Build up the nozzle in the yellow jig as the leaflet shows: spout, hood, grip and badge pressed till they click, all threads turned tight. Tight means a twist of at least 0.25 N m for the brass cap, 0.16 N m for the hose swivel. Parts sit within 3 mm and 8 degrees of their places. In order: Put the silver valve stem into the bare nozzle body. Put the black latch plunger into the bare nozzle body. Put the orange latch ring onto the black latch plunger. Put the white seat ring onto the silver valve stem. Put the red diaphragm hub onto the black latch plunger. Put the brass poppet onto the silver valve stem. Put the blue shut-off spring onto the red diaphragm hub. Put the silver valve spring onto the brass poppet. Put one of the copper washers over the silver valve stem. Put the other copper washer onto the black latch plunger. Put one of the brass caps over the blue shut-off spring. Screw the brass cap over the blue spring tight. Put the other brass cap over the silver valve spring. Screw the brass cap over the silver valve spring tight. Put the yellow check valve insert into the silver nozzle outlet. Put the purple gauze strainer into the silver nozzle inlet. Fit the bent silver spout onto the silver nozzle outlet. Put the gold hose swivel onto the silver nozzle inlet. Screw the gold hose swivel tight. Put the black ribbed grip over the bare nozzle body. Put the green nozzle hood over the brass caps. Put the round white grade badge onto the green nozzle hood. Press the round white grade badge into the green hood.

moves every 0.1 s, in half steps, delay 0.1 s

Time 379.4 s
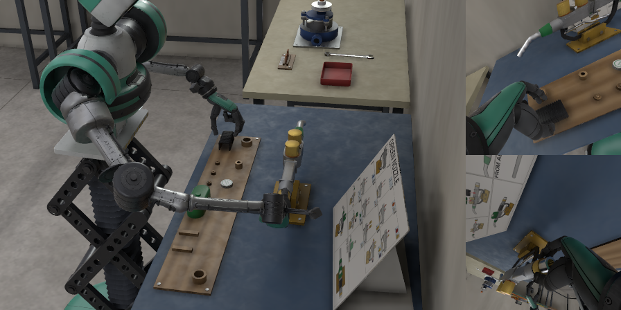C532 R528759609515501599480598502027t516525624i524566625m506569625r490540559l479540553e445713569 L488777733497597476401501516052t515487624i524420625m506420625r490460566l478460559e384719769

R498498498512500555500r500501498l500501498
R498496498506500527500
hold
Rr499501499
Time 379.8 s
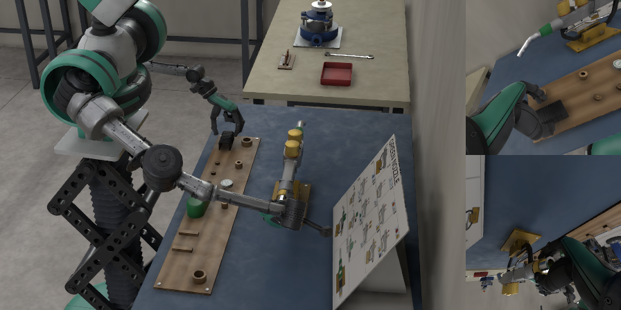C532 R528759609515500599450586507027t516526624i524567625m506569625r490541557l478542551e454710577 L488777733497597476401501516052t515487624i524420625m506420625r490460566l478460559e384719769

hold
Rt500512497i499494498m500493498r500501500
R500496498501500496500t499500500i500499500m500499500r501499500
R500496498498500480500t500499500i500501500m500501500
R500498498492500453500t500498500i500501500m500501500e442516439
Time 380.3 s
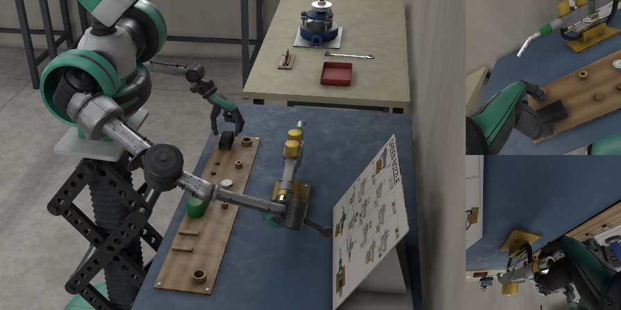C532 R528759609515501599450586507029t516525624i524568625m506570626r490542556l478542551e454710577 L488777733497597476401501516052t515487624i524420625m506420625r490460566l478460559e384719769

R498496498488500435500t500498500i500502500m500502500
R498496498486500423500t499497500i500502500m500502500
R498496500482500408500t499494500i500506500m500505500r499500503l500499503
R498496502479500392500t499495500m500503500r500499504
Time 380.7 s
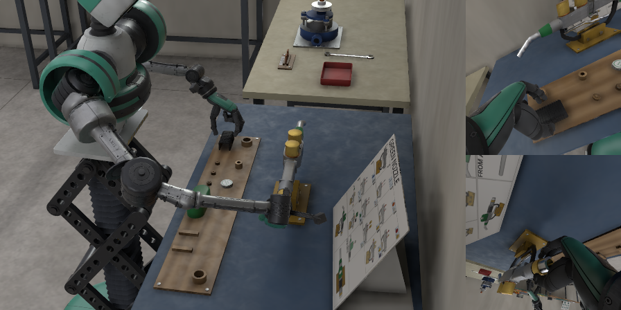C532 R528759609515503599495600498035t516522624i524570626m506573626r491541556l478542551e435715562 L488776732497597476401501516052t515487624i524420625m506420625r490460566l478460559e384719769

R497496503477500382500t499497500r500499507l501498506
R496496501477500382500
R496496501478500388500l500500503e426554516
R498498502480502394500r499500502l500500502
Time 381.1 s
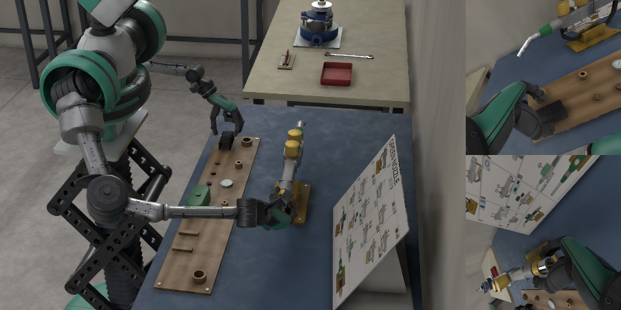C532 R527758609517505598568572485043t515518624i524575626m506576626r491540563l479539557e417724560 L487777733497597476401501516052t515487624i524420625m506420625r490460566l478460559e384719769

R500498502480502396500r499500502l500500502e455602595
R500500498480504394500e477616644
R495506495482504394500r500500502e513594657
R494508499482502393500
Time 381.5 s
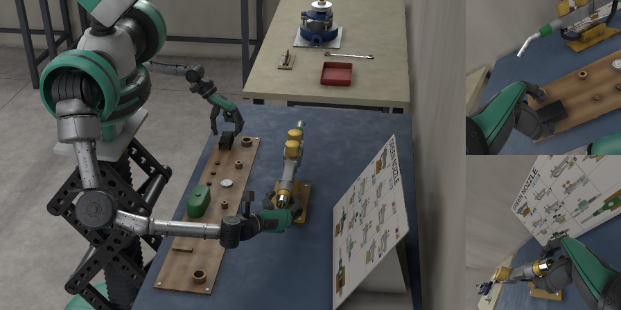C532 R528757610520506598597514480043t515518624i524575626m506576626r490540565l479540559e412739576 L488777733497597476401501516052t515487624i524420625m506420625r490460566l478460559e384719769

R496504503486502415500
R500500500492504455500
R500500498
hold
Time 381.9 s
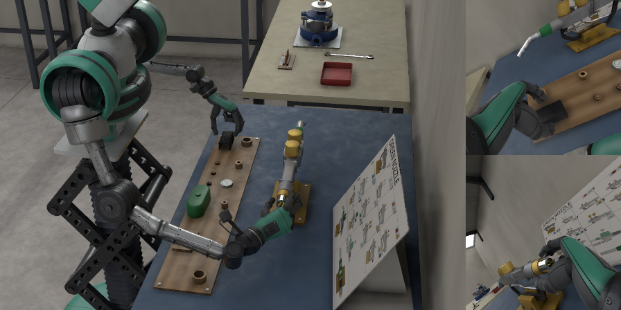C532 R527758610524504597588458480043t515518624i524575626m506576626r490540566l479540559e421745594 L488777733497597476401501516052t515487624i524420625m506420625r490460566l478460559e384719769

R500498500
hold
hold
R502500500
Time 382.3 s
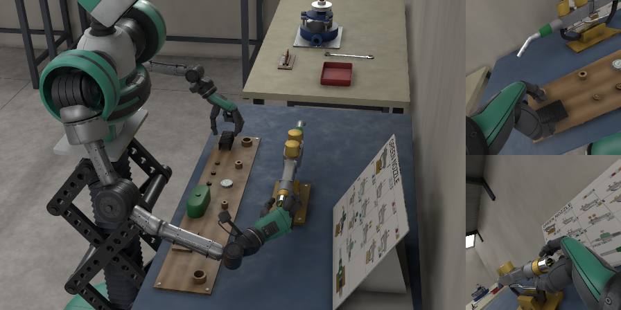C532 R527758609524504597588457480043t515518624i524575626m506576626r490540566l479540559e421745594 L487777733497597476401501516052t515487624i524420625m506420625r490460566l478460559e384719769

hold
hold
hold
Rt500505500i500494500m500494500
R502500500500500502500
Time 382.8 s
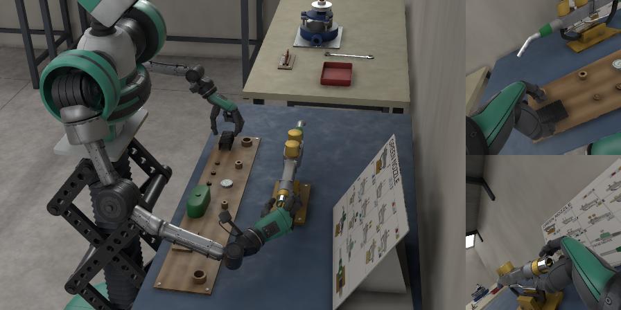C532 R527758609524504597588457479043t515518624i524575626m506576626r490540566l479540559e421745594 L488777733497597476401501516052t515487624i524420625m506420625r490460566l478460559e384719769

R500500500501500506500t500505500i500494500m500494500
R500498498503500516500t500504500i500494500m500494500
R500498498511500551500t500504500i500497500m500494500
R502498498516498585500i499497499m500497498e444480418
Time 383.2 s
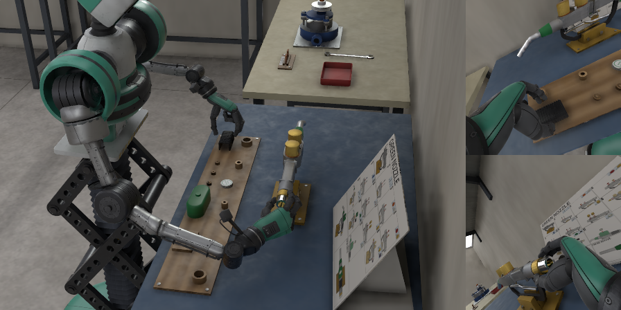C532 R528758609524504597590462479032t515522624i524569626m506569626r490540566l479540559e420745593 L488777733497597476401501516052t515487624i524420625m506420625r490460566l478460559e384719769

R502496500519498600500t502514497i499494498m500494497r500501498l500500499e457440364
R502496502520500602500t504524493i498489497m500490495r500500497l501500497e489404349
R502498500520502602500t505527492i498488497m500488496
R502498498520502602500i498487496m500486495r500500497
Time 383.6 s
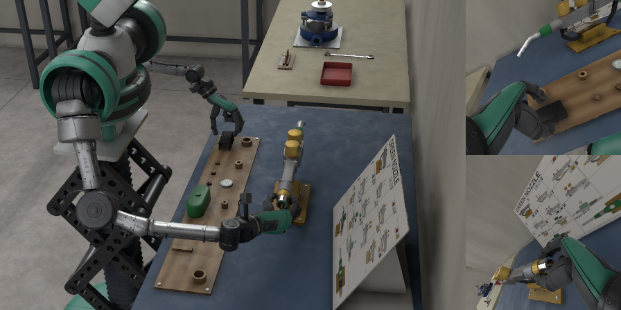C532 R528758610520505598594527480029t513524624i524567625m506568625r490540565l479540558e413735571 L487776733497597476401501516052t515487624i524420625m506420625r490460566l478460559e384719769

R504498497520502606500r500500497l500500498
R504498497521500610500t505526492m499486495l500500498e577436478
R504500497522500614500r500500497l500500498
R505500497522500616500l500501498
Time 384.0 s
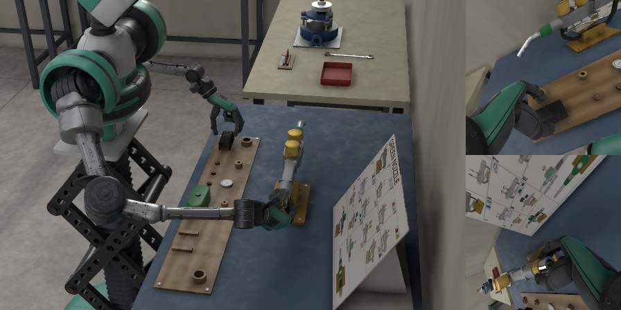C532 R528759610516504599541591490028t513524624i524567625m506568625r490540561l479540555e428717560 L488777733497597476401501516052t515487624i524420625m506420625r490460566l478460559e384719769

R504498497520500606500
R504498497516498587500t506527491r500501497l500501498
R505498497515498570500
R505500497513500563500
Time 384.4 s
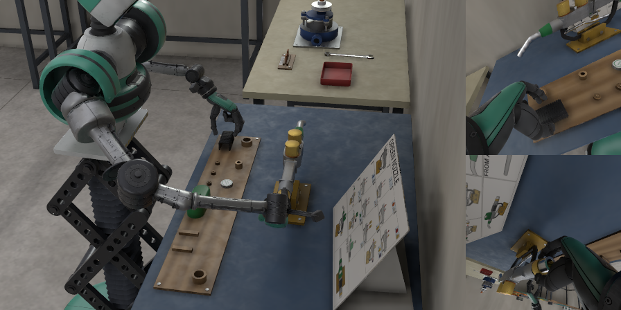C532 R528759610515501599473596503028t513525624i524567625m506568626r490540558l478541553e447712570 L487777733497597476401501516052t515487624i524420625m506420625r490460566l478460559e384719769

R504498499509500543500t506526492r500501499l500501499
R504498499506500519500
hold
Rr499501499
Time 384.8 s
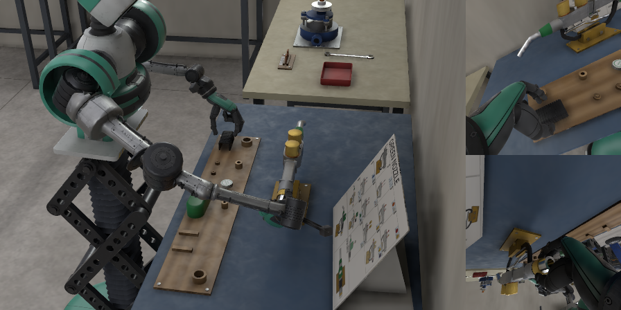C532 R528759609515500599450586507028t513525624i524567625m506568626r490541557l478542551e455710578 L487777733497597476401501516052t515487624i524420625m506420625r490460566l478460559e384719769

Rt506522493i499488497m500487495
R502496498502500498500t502509498i499495499m500495498r500501500
R502496498501500494500t500499500i500501500m500501500r501499500
R502496498496500472500m500501500
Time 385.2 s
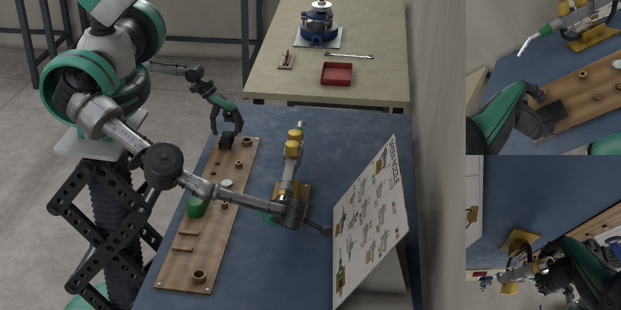C532 R528759609514500599450587507028t514525624i524568625m506569626r490542556l478542551e455710578 L487777733497597476401501516052t515487624i524420625m506420625r490460566l478460559e384719769

R500496498490500445500t500498500i500501500m500501500e428518431
R498496500487500429500t500497500i500501500m500501500
R496496501484500413500t500495500i500504500m500503500r500500501
R497496503480500396500t500495500i500506500m500505499r500499502l500500503
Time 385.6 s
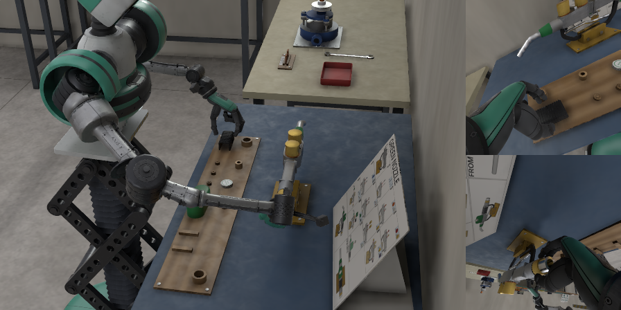C532 R528759609515502599487599500034t514522624i524570626m505572626r491541556l478542551e438714564 L488776732497597476401501516052t515487624i524420625m506420625r490460566l478460559e384719769

R496496503478500386500t501496500i500504500m501504499r499499506l501498505
R497496503478500384500t501498500m501502499r499499505l501497504e406536479
R496498501478500386500t501500500l501498504
R496500501479500392500r500500502l500499503
